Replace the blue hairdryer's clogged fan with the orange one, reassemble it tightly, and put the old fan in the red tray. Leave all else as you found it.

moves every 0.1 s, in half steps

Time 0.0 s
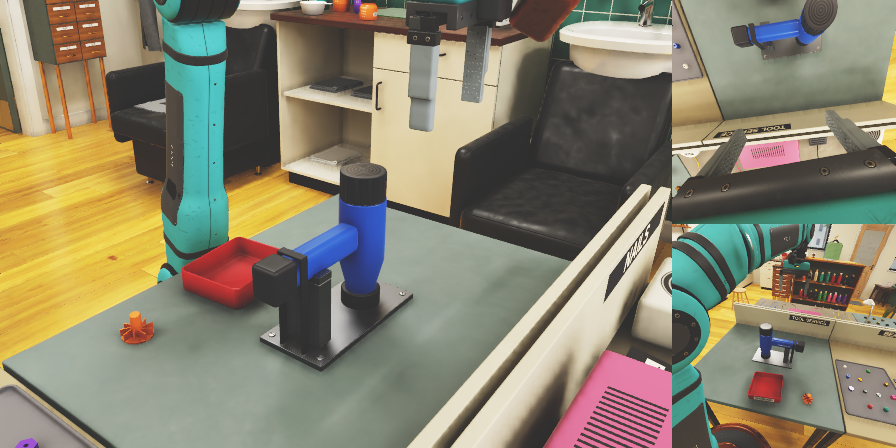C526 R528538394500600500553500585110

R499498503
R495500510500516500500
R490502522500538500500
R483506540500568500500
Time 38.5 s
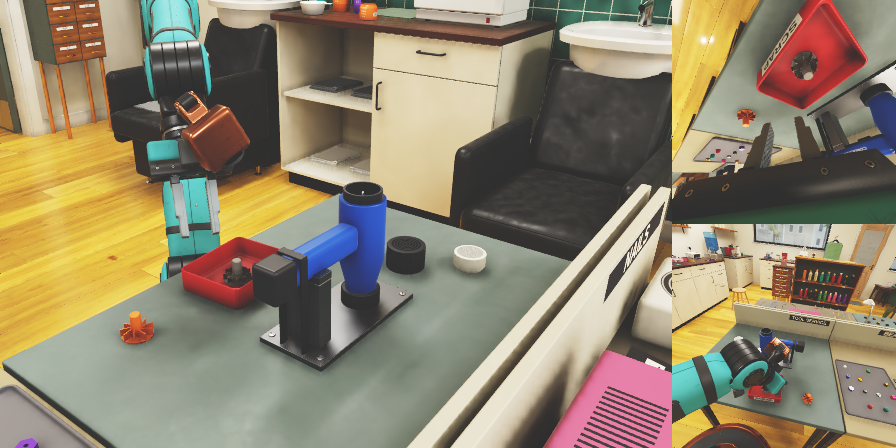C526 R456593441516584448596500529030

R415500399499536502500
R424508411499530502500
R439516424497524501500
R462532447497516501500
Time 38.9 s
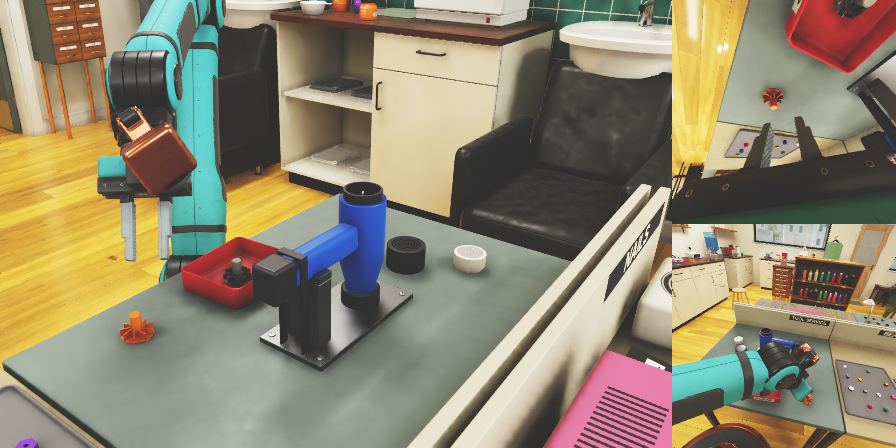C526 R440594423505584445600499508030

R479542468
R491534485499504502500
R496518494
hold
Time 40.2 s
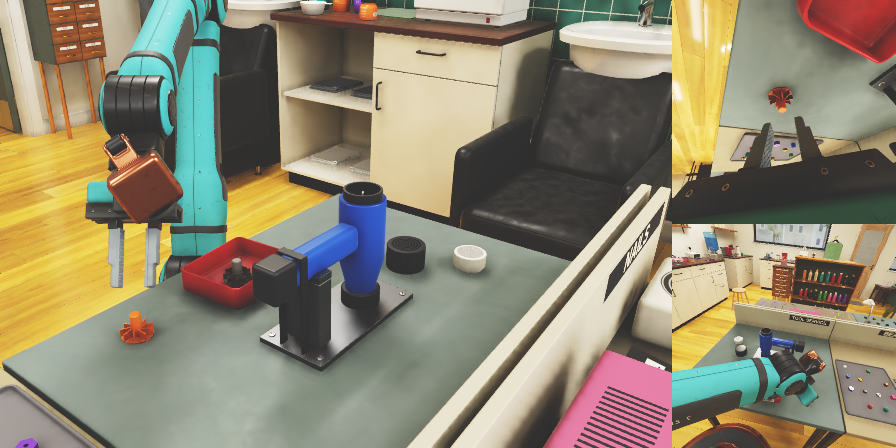C526 R438601419502583444600500504030

R500546478
R500546478
R499532487
hold
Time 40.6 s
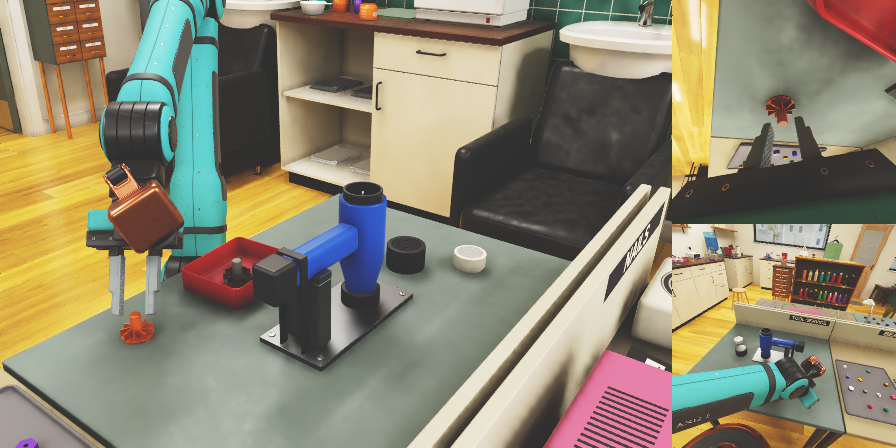C526 R438609415502583445600500504030

R498502499
R498498499500500500470
hold
hold
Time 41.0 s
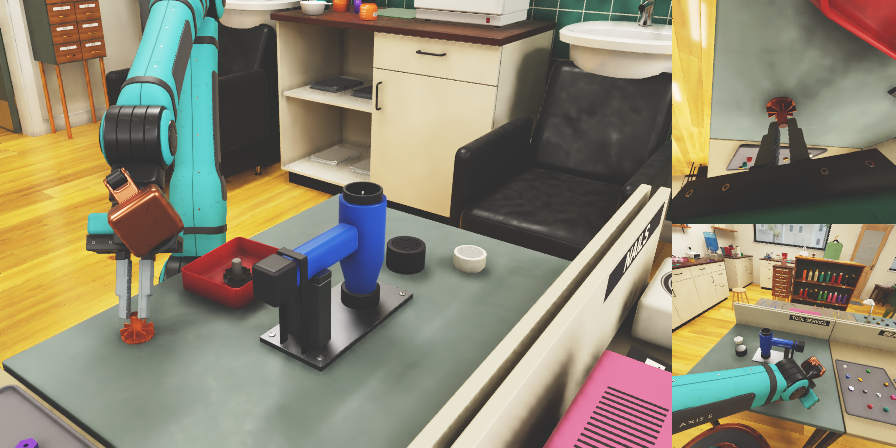C526 R438610415502583445600500504013

hold
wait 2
R499472502
R502446501500498500500
R521422507500494500500
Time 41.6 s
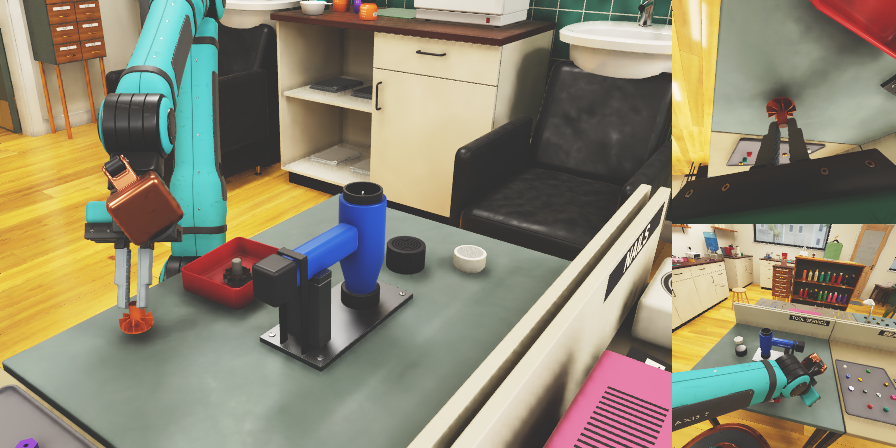C526 R439604415502583445600500505013

R545414512500488500500
R575418519500480500500
R596424526501472498500
R609430527501468498500
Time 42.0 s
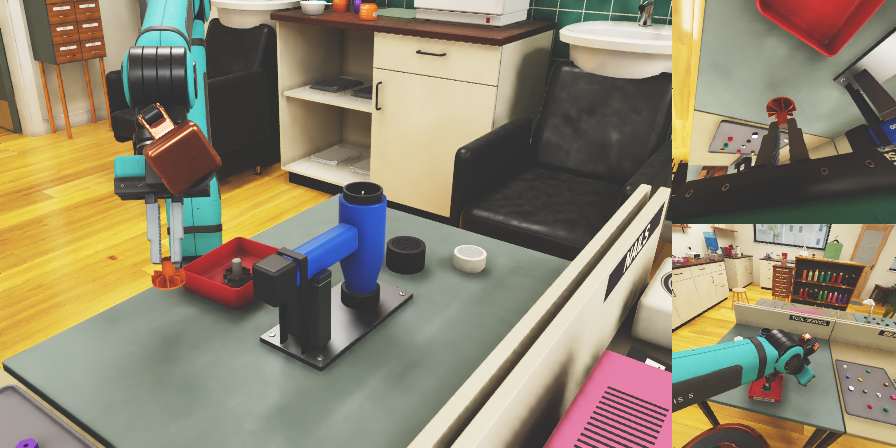C526 R450591418507583445599501515013

R614430530499468497500
R615432530499468497500
R614432532499468497500
R614432531501468498500
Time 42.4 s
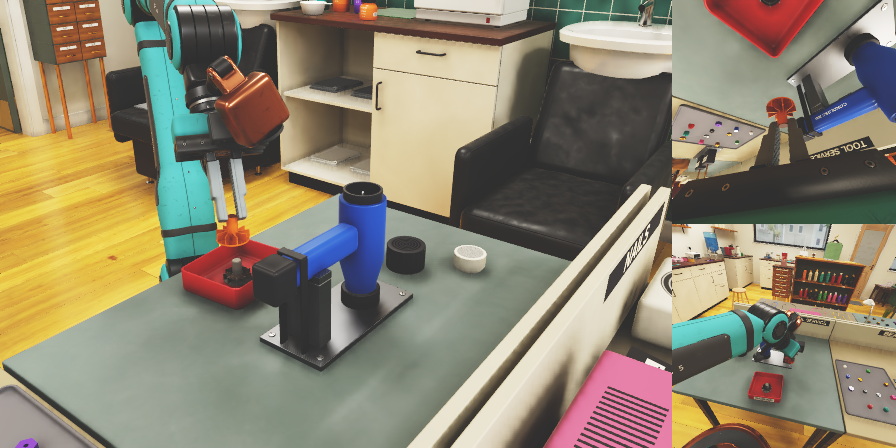C526 R473578424519583448593501536013

R615432531501468498500
R616432530501466499500
R617434530501466499500
R616438530501468499500
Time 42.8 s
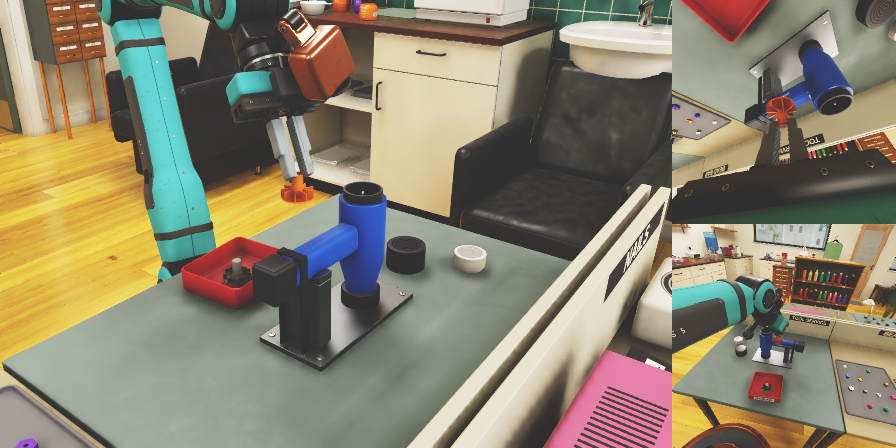C526 R493566429529583453585501553013

R612444530500470497500
R597460528500474497500
R575482522501478497500
R546514514
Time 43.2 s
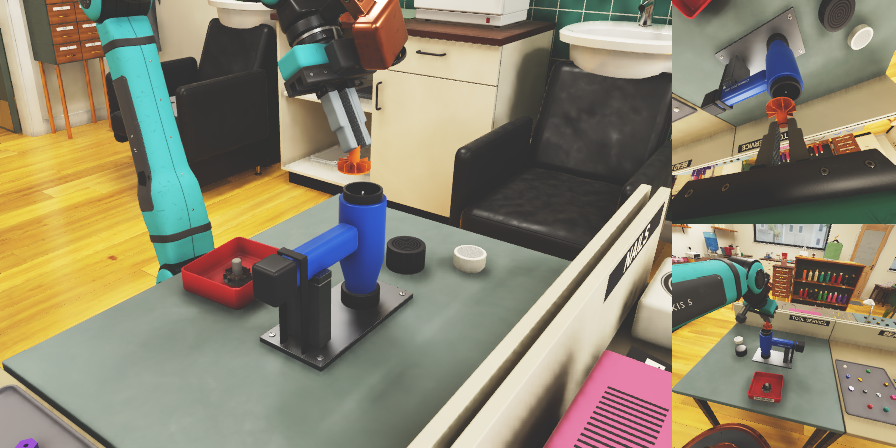C526 R509560434536583458576500565013

R522538506
R506534503500498500500
R500518500
hold
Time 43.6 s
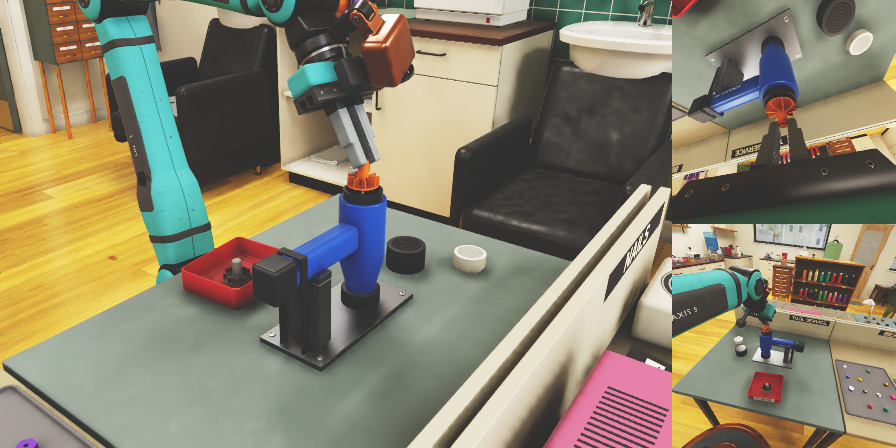C526 R511565434537583459575500567013

hold
R498498501
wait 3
R497496504
hold
hold
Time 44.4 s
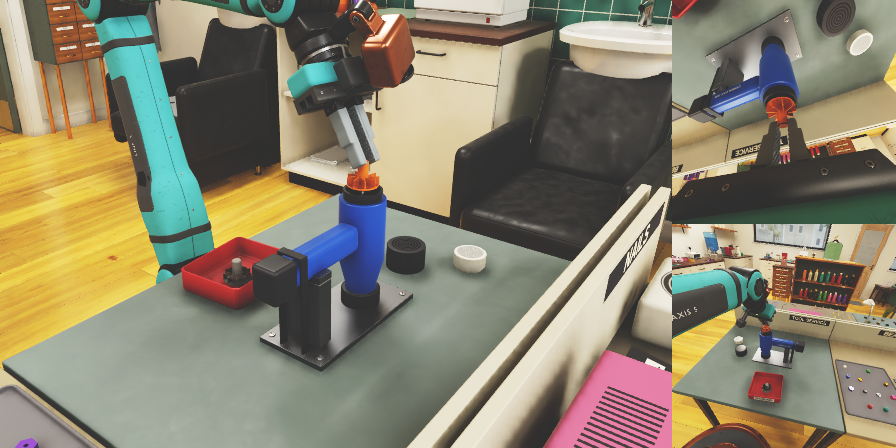C526 R511565434537583459575500567013

hold
hold
R499504498
R499512498
R499522498
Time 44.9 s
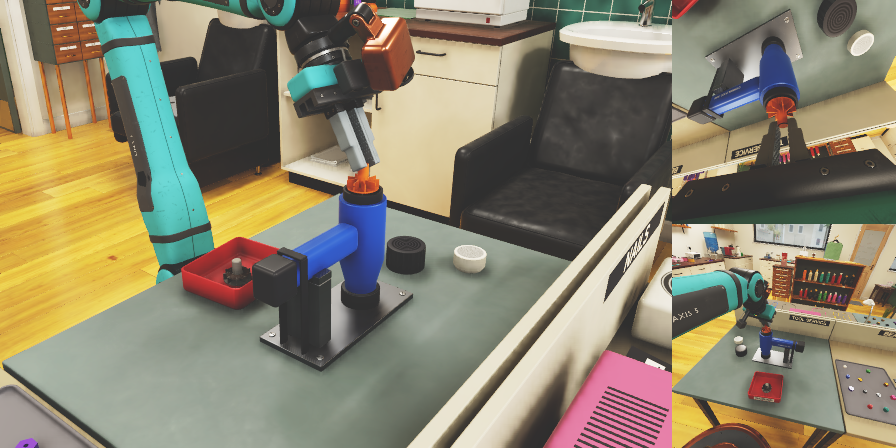C526 R511566434537583459575500567013

R498526501
R498528501
R498528501
R498518501
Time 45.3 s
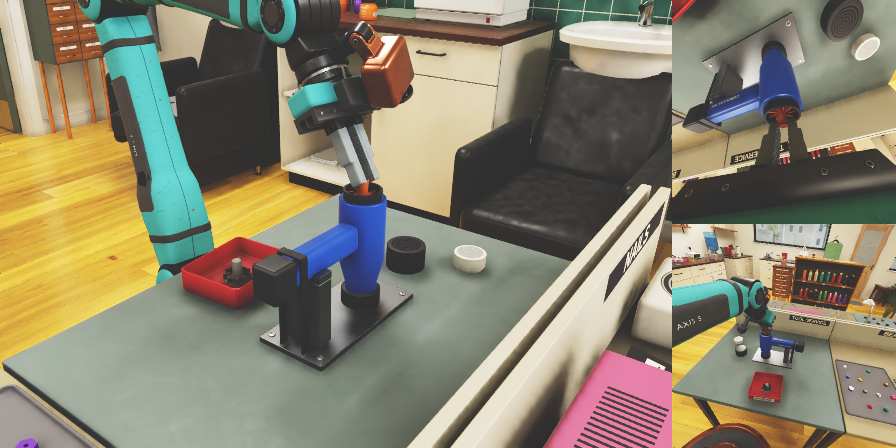C526 R511572434537583459575500567012

hold
R498502501
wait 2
R498500501500500500517
R498498501
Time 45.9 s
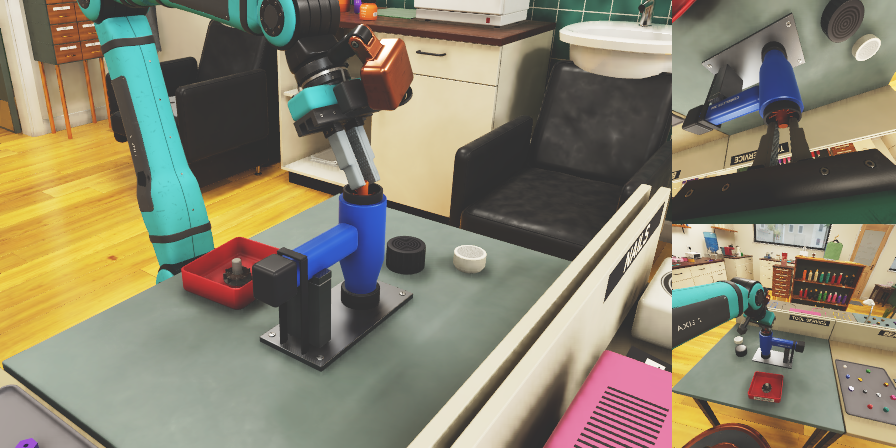C526 R511572434537583458575500567016

hold
hold
R498496501
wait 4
R493472508
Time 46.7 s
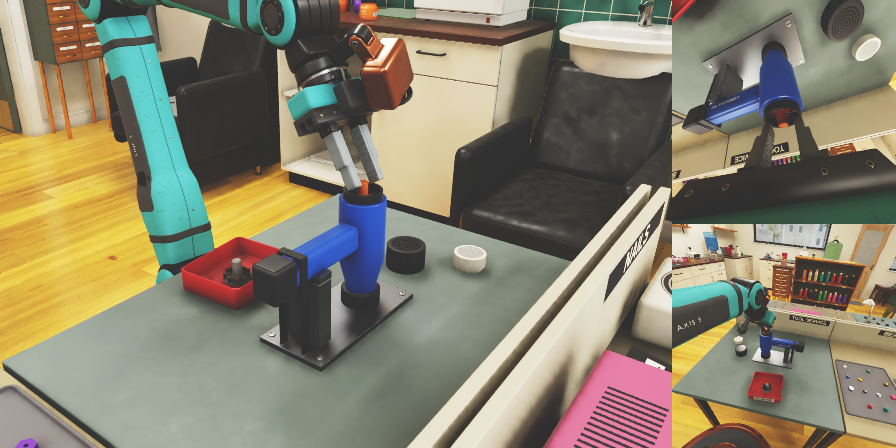C526 R511572434537583458575500567029

R488450515
R496438527500496500500
R512450535500494500535
R545478547500488500500
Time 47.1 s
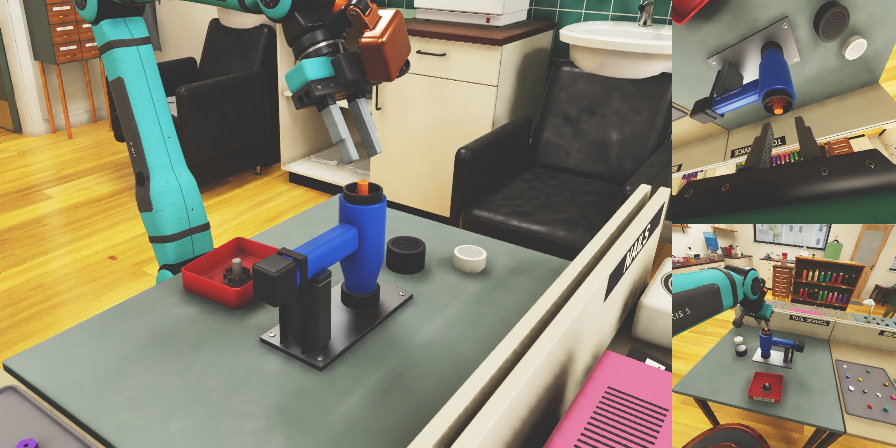C526 R511563438537583459573500568042

R572508558500484500500
R594534565499478498500
R601550568501476497500
R597568566501474497500
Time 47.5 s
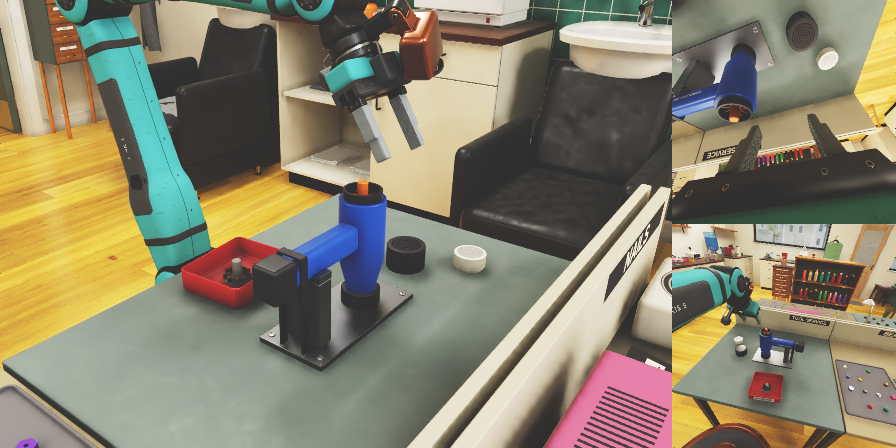C526 R526567448542583463565501576064

R589580563502474499500
R580594558499474498500
R573604552499476498500
R567610546501476498500
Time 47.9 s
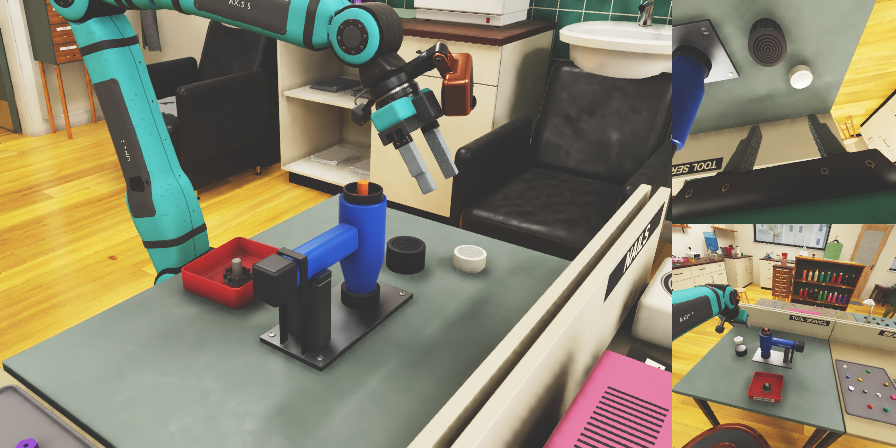C526 R541583459547583470553501585064

R559610539502478498500
R545600525
R530582512500492500500
R514550503
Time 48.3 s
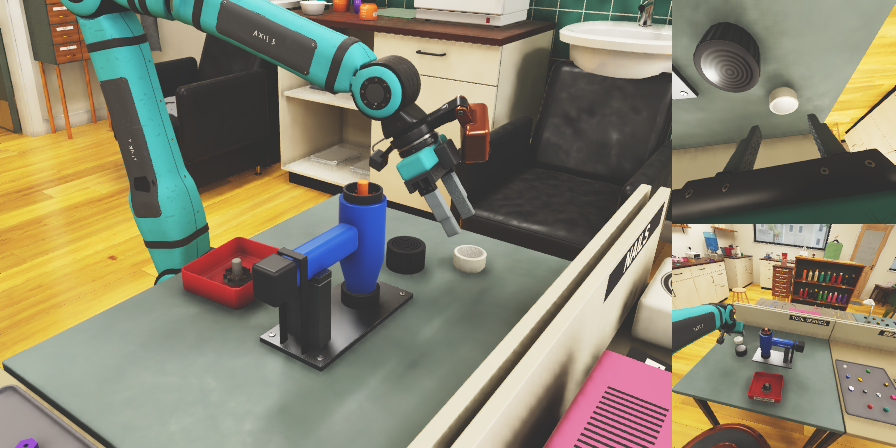C526 R550601464550583475544500590064

hold
hold
R498498502
hold
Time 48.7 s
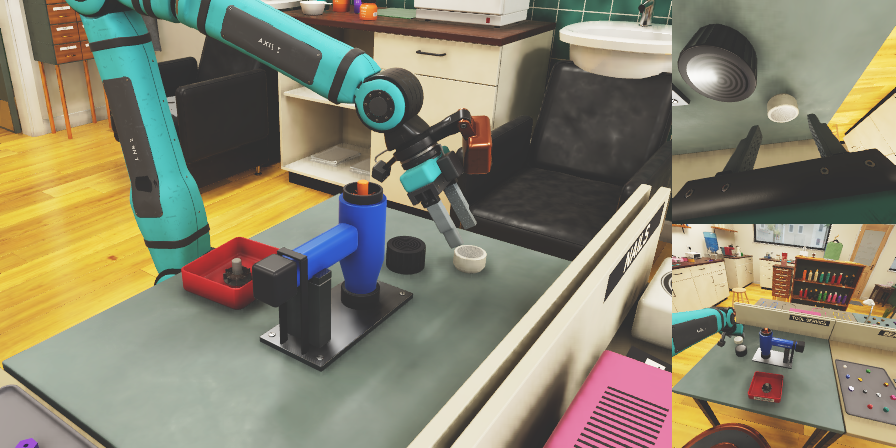C526 R551604464550583475544500590064

R500502500
R506514497
R513530493
R517544490
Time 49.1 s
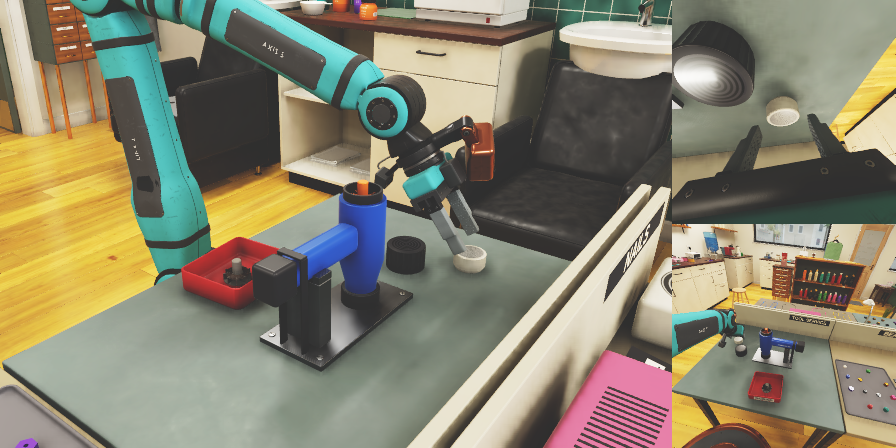C526 R552606463550583475544500590064

R517546490
R512530495
hold
hold
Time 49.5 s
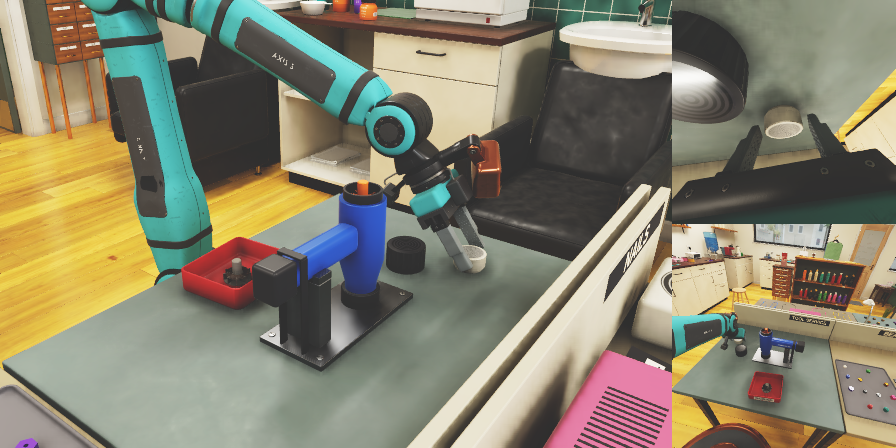C526 R555613462550583475544500590064

R498498500500500500479
hold
hold
hold
hold
R498498502500500500493
R498498502500500500504
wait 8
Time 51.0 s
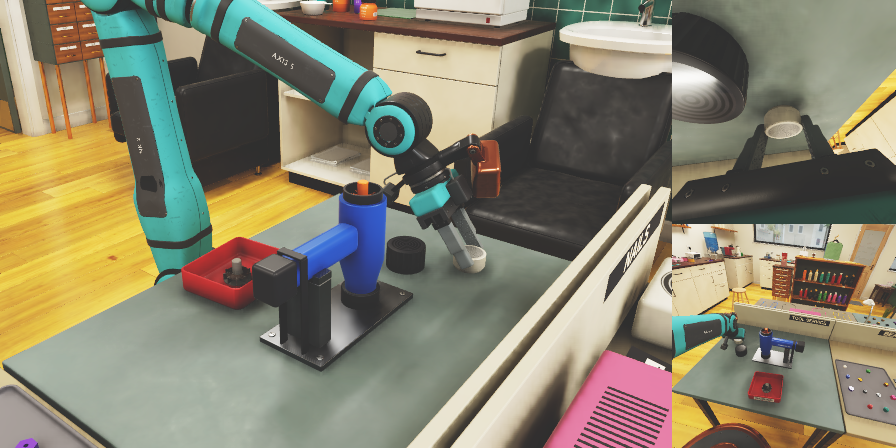C526 R555613462550583475544500590048

R500474500
R498448498
R487420491500504498500
R470408485500508498500
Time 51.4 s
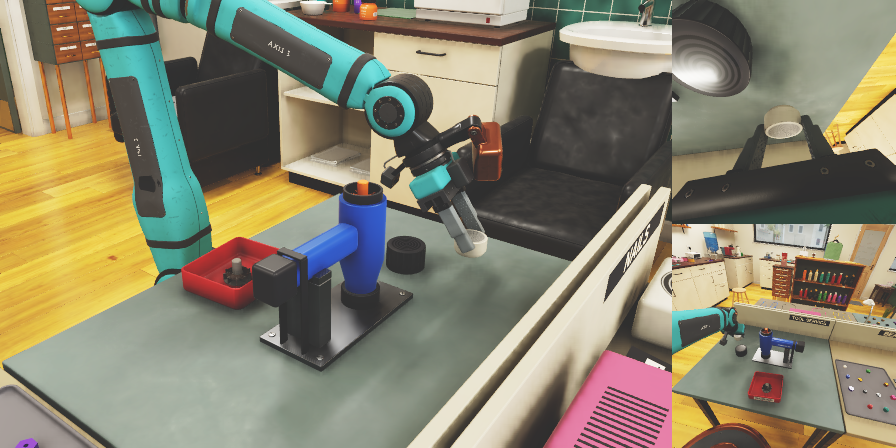C526 R554604461550583475545500589048

R451402473500512500500
R437402461500516500500
R428404455500520500500
R426404453500522500500
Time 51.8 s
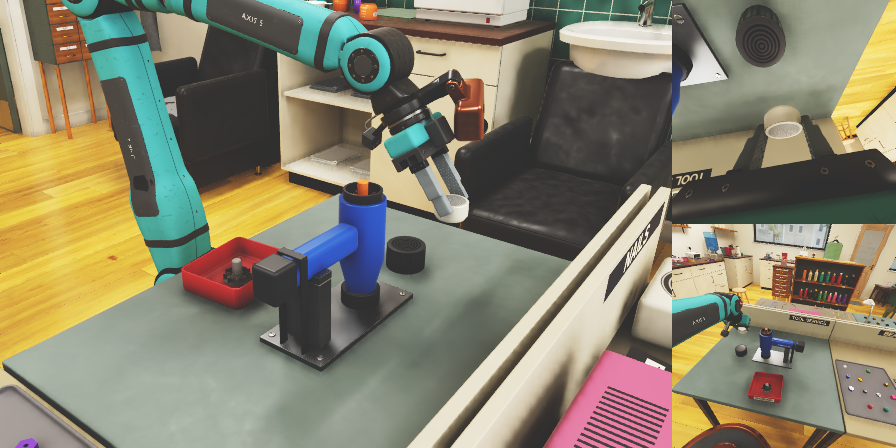C526 R543586454548583470553499585048

R424406453498522500500
R424406453498522500500
R422408452498522500500
R419412451500522500500
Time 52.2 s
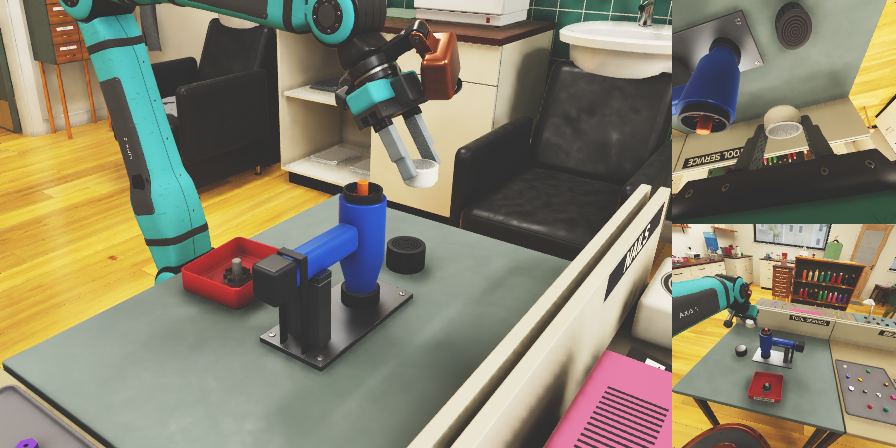C526 R529570446544582464564500577048

R417424447500520500500
R417442447498520501500
R422474451499518503500
R434504459499514503500
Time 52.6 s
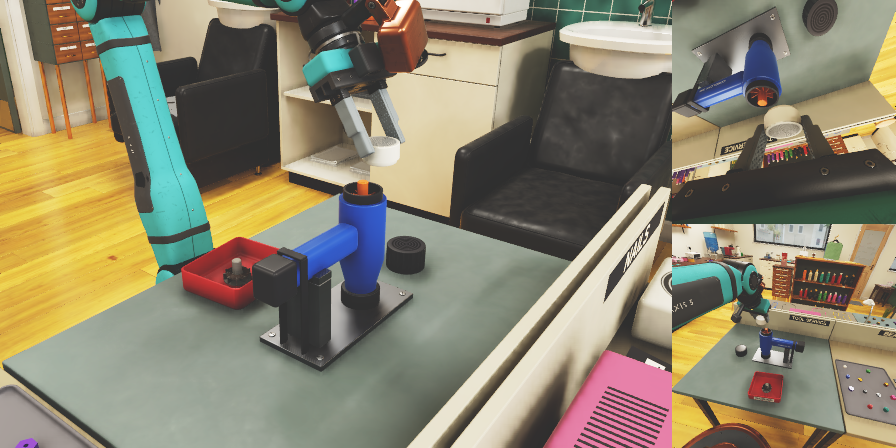C526 R515561437539583459572500569048

R457532474498510501500
R479546488
R492536497
hold
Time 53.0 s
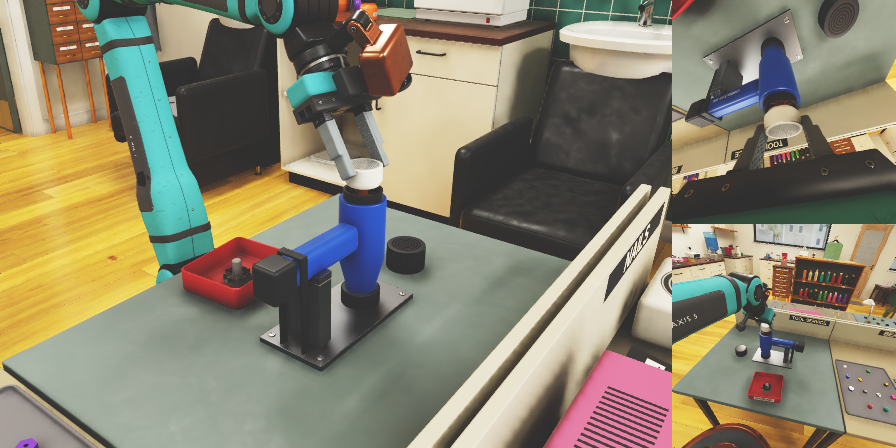C526 R511568434538582458575500567048

hold
hold
R500504500
R499510498
R499516498
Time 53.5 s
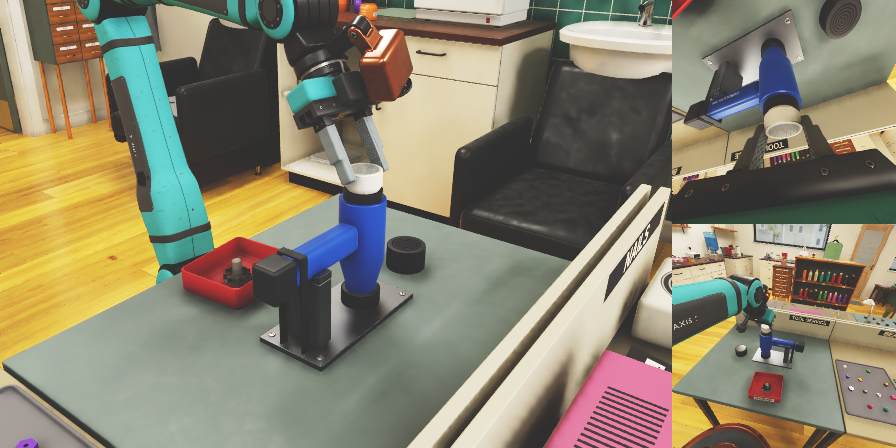C526 R511569434538582458575500567048

R500516500
R500512500
hold
hold
R499502498500500500516
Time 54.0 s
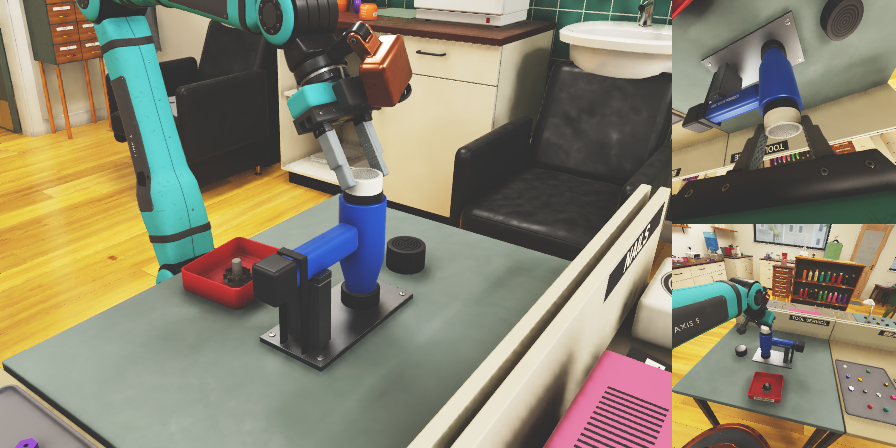C526 R511571434538582457575500567048

R499500498
hold
R498496501
hold
hold
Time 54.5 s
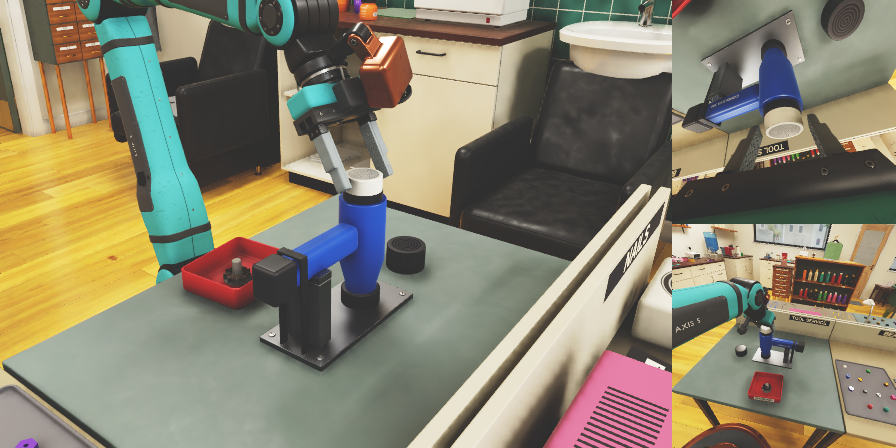C526 R511571434538582458575500567064

hold
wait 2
R495476507
R489456514
R484442526504498503500
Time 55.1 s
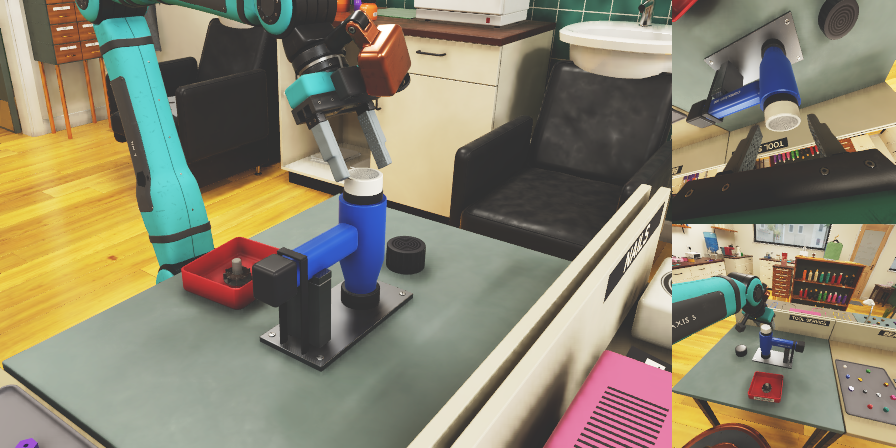C526 R511568435538582458575500567064

R483450541507496505513
R489478562513492511500
R498512582517488516500
R512546593523484522500
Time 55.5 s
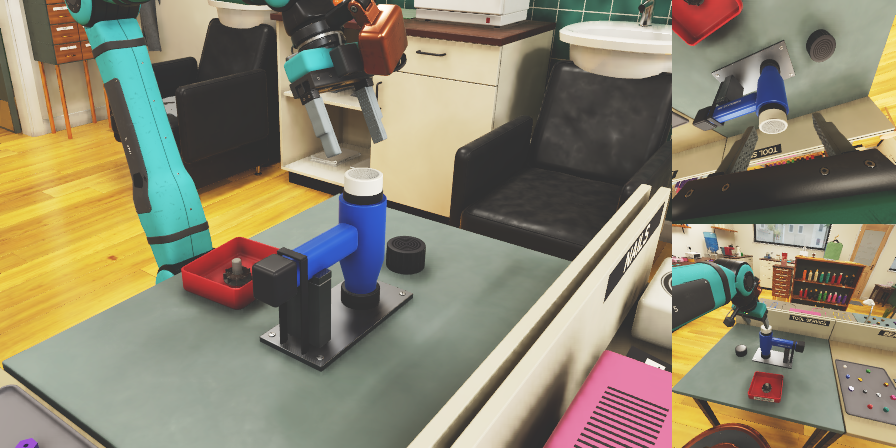C526 R509564447533588466571500571077

R525570591525480527500
R541586574527480531500
R552594556528480533500
R561596538526480532500
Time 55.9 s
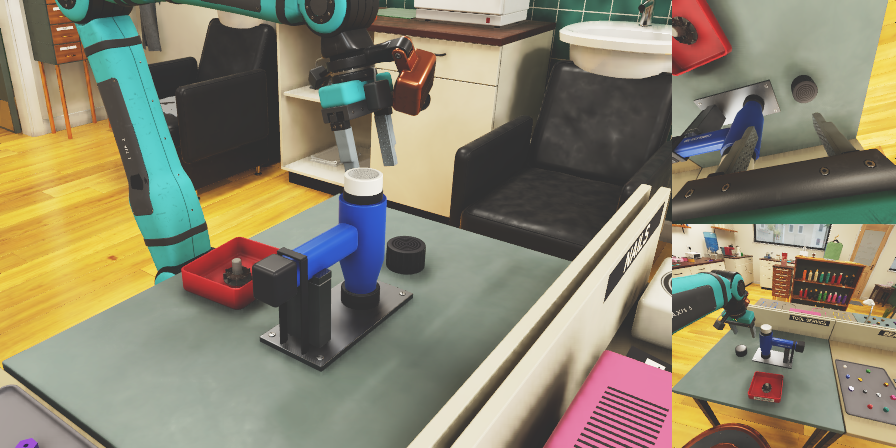C526 R516579459519597484562501579077

R564598529523480531500
R563598522523482529500
R555594520519484526500
R537584513513490518500
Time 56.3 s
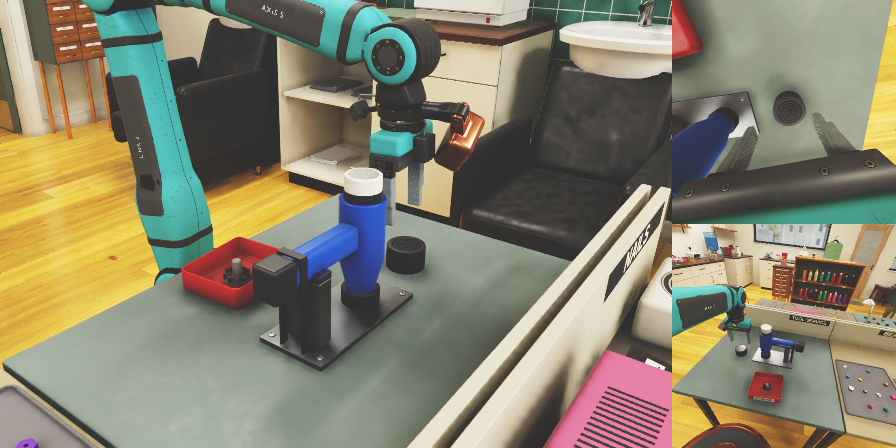C526 R527596463502600498553501585077

R518568508508494509500
R505542504
hold
hold
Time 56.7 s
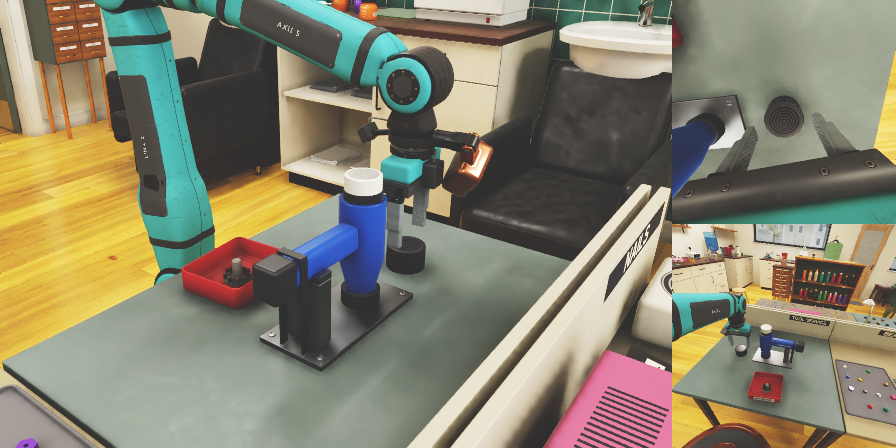C526 R529604464500600500551500586077

hold
R500514500
R500528500
R498542501
R498544501
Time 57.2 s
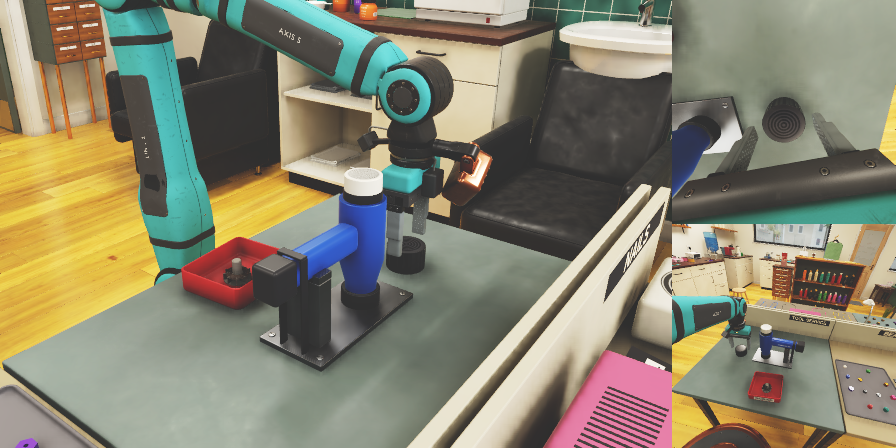C526 R529608463500600500551500586077

R498542501
R498540501
R498526501
hold
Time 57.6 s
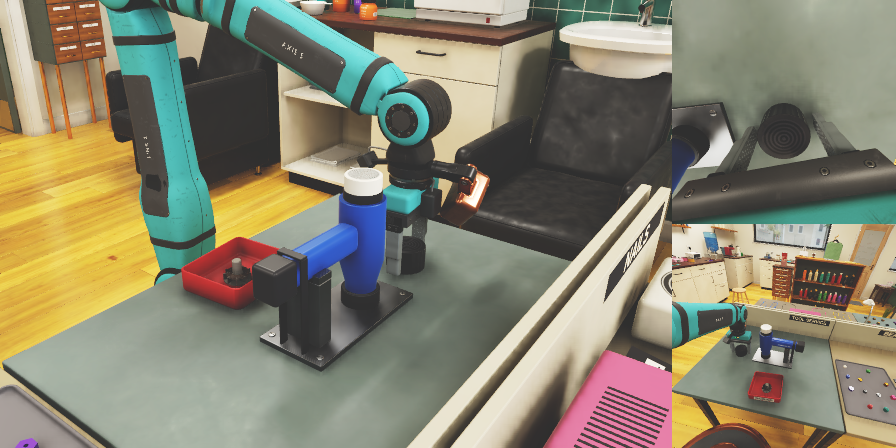C526 R529616463500600500551500586077

hold
R500496500500500500460
R500496500500500500460
R500498500500500500460
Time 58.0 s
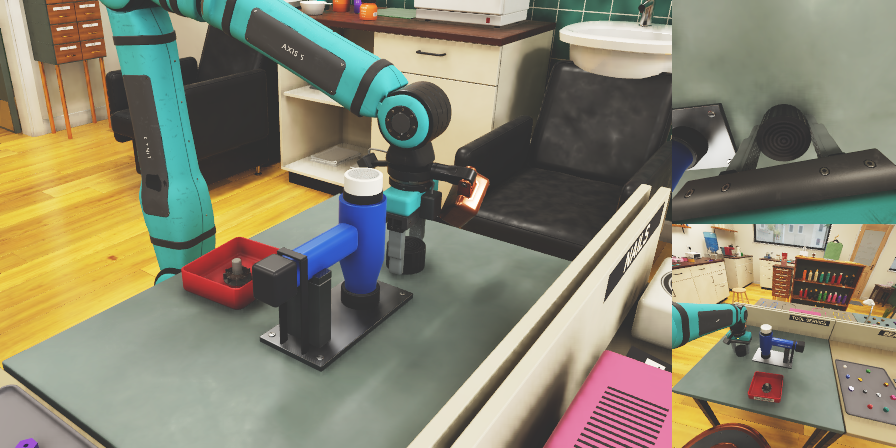C526 R529616463500600500551500586058

R498498501500500500490
R498498501500500500490
R498498501500500500490
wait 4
R498472501
R498444501499496498500
R497414499499476498500
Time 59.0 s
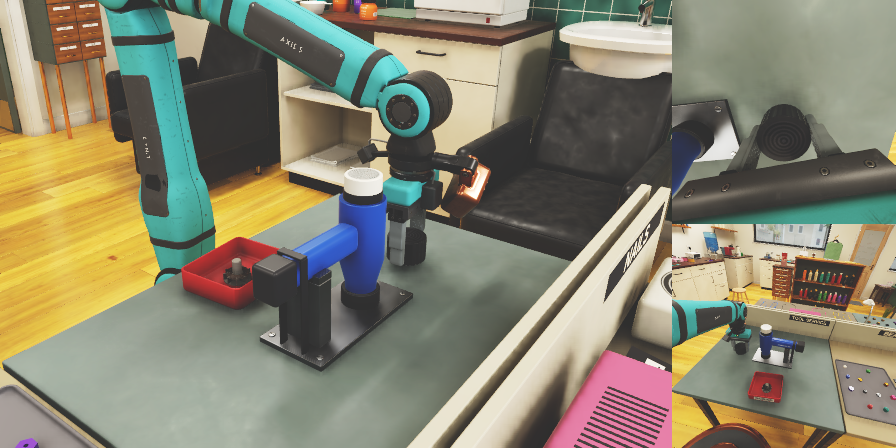C526 R529610463500600500550500587058

R495398496500452500500
R494392492501422502500
R492392491501400502500
R490394488500386500500
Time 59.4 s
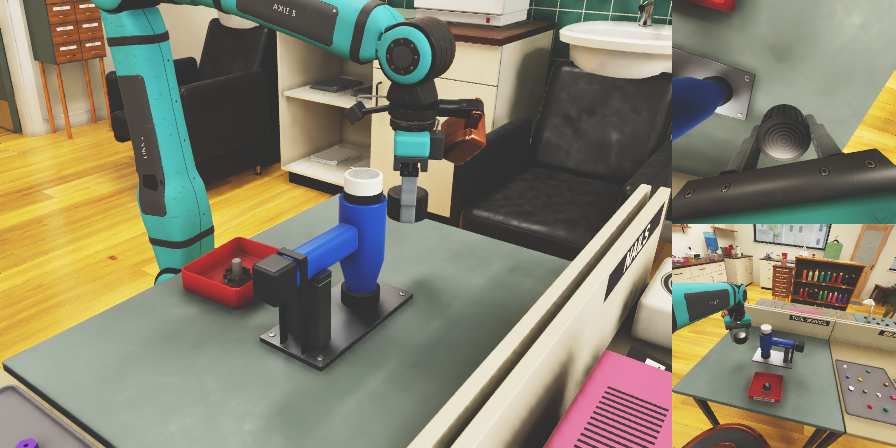C526 R528591462500600500502500600058

R488394487500382500500
R483400481500382500500
R480408474500382500500
R474418466499382502500
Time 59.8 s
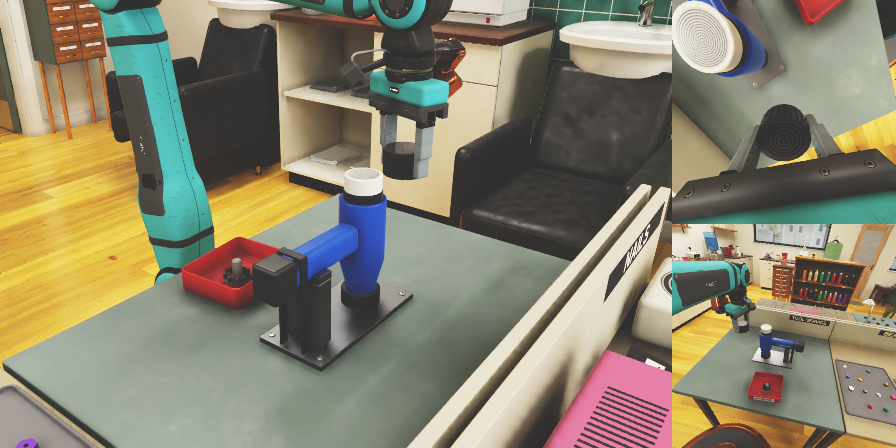C526 R525574458501600500434500576058

R470426456499382502500
R463438447499384501500
R457450437500386500500
R451460429500390500500
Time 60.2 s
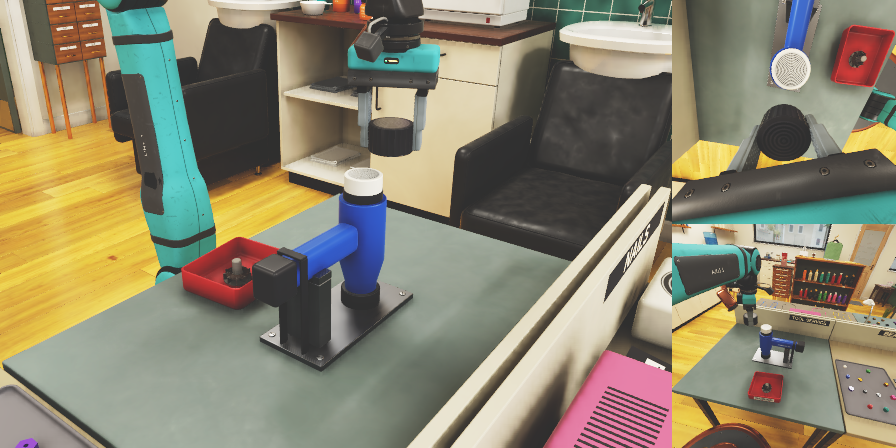C526 R519563448501600500401501513058

R449466425498392500500
R453480432498404502500
R461496445498422502500
R472522465498448501500
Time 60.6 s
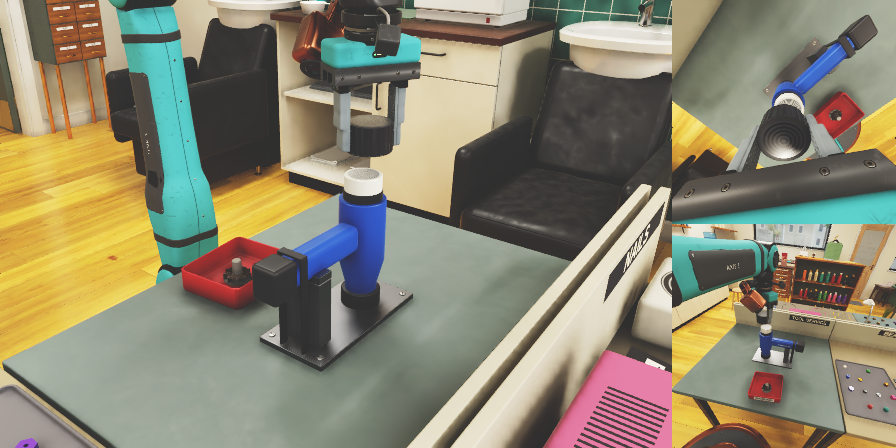C526 R511561437500600501409501458058

R485540483
R494538495499490502500
hold
hold
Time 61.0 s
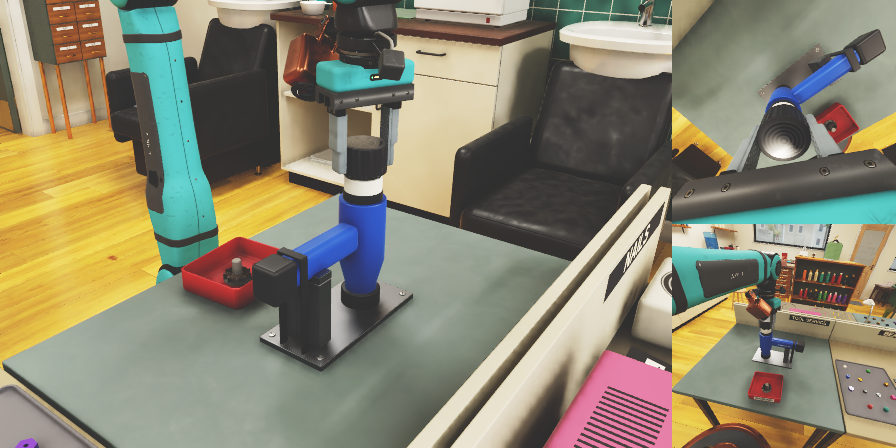C526 R510566435500600500413500451058

hold
R498510503
R499520502
R499530502
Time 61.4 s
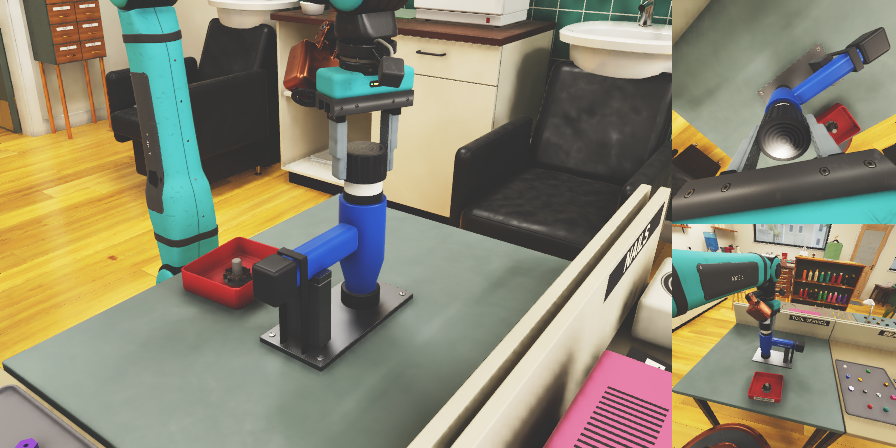C526 R510569435500600500413500452058

R499532502498508499500
R499526502498546499500
R499516502500590500500
R499508502501622498500
